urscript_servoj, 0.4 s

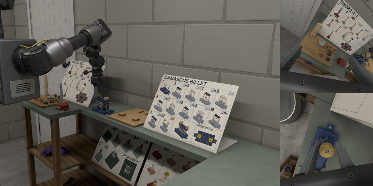R joints 111 7 -128 84 -57 24 -126, 582 -114 920, 0 0 -100, 92 39 0, 41. L joints 33 147 -40 144 -5 12 -32, 350 426 1176, 73 -23 -64, 2 -93 36, 110. Torso joints 697. Base. Camera -618 -1226 1306, 81 54 -23, 56 -83 1
servoj([1.9416, 0.1141, -2.2318, 1.4653, -0.9930, 0.4264, -2.1924]) # right
rq_move(159) # right
servoj([0.5845, 2.5601, -0.7029, 2.5097, -0.0860, 0.2151, -0.5614]) # left
rq_move(0) # left
set_torso([0.697])
set_base([0.000, 0.000, 0.0000])

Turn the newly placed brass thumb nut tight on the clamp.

servoj([1.9658, 0.0978, -2.2876, 1.4755, -0.9294, 0.4481, -2.5939]) # right
servoj([0.5829, 2.5596, -0.7012, 2.5105, -0.0860, 0.2132, -0.5604]) # left
